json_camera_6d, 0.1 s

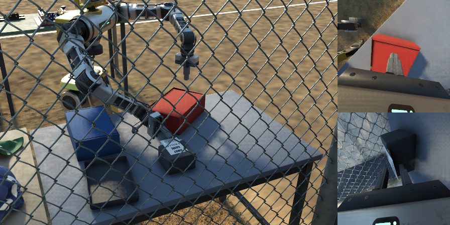R 0 112 1579, 61 57 -54, -11 74 66, 30. L 90 -178 1917, -1 88 47, 88 23 -42, 0. Base. Camera 926, 0 -88 -47
{"right": {"position": [0.000, 0.112, 1.579], "rotation": [-0.781, 0.345, -0.520, -0.112, 0.742, 0.661], "gripper": 0.030}, "left": {"position": [0.090, -0.178, 1.917], "rotation": [0.480, -0.413, 0.774, 0.877, 0.234, -0.419], "gripper": 0.000}, "base": [0.000, 0.000, 0.000]}

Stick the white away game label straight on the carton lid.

{"right": {"position": [0.000, 0.112, 1.579], "rotation": [-0.776, 0.348, -0.526, -0.114, 0.743, 0.660], "gripper": 0.000}, "left": {"position": [0.090, -0.178, 1.917], "rotation": [0.480, -0.414, 0.773, 0.877, 0.234, -0.419], "gripper": 0.000}, "base": [0.000, 0.000, 0.000]}
